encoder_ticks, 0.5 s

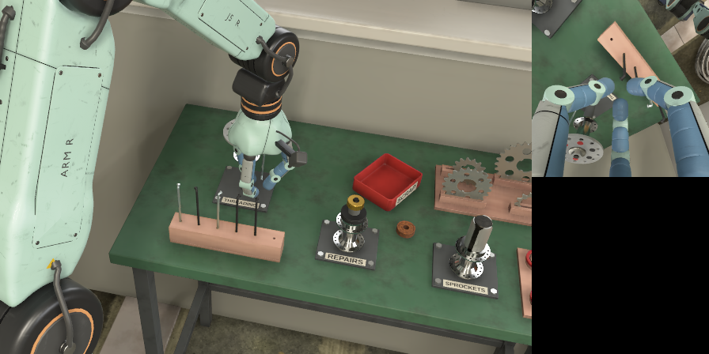R joints 45 14 115 9 45 -140, 291 -298 153, 0 0 -100, 2 100 0, 17, tips 0 -16 146, 14 8 146, -14 8 146. Torso joints 246. Camera -463 -165 872, 72 -14 -68, -15 -99 4
2558,2212,3352,2156,2556,453,17,0,-16,146,14,8,146,-14,8,146,246

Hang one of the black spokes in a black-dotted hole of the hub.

2562,2213,3369,2160,2539,415,17,0,-17,146,15,9,146,-14,8,146,246
